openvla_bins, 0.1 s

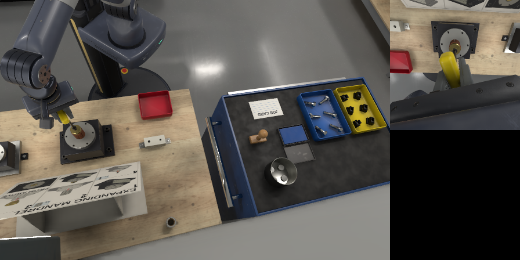R -376 -40 707, -14 38 92, -84 45 -31, 17. Base. Camera 936, 14 -37 -92

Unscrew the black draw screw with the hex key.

128 129 129 128 128 128 1 128 128 128
